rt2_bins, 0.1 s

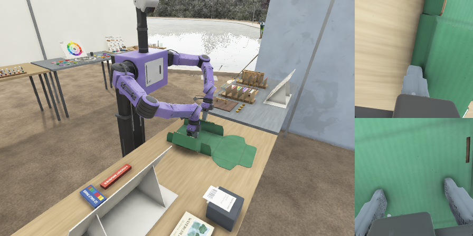R 444 -55 795, 1 0 -100, 0 -100 0, 90. L 447 122 859, 0 -24 -97, 0 -97 24, 0. Base. Camera 833 -1007 1514, -41 77 -48, 88 48 3

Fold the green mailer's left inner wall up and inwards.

0 128 128 128 128 128 128 10 126 145 127 135 128 128 255 128 128 128
